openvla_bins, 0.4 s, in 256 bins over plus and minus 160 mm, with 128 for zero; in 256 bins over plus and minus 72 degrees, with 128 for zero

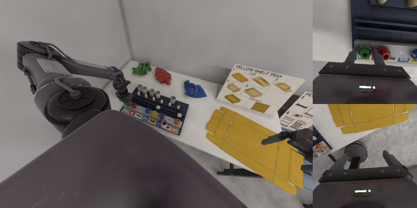R 449 176 364, 0 54 84, 72 58 -38, 110. L -226 -8 819, 0 55 84, 92 33 -22, 48. Base. Head 44 57. Camera 1542, 0 -54 -84

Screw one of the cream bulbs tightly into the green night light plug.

128 128 128 128 128 128 255 135 109 118 128 128 128 77 128 128 128 128 128
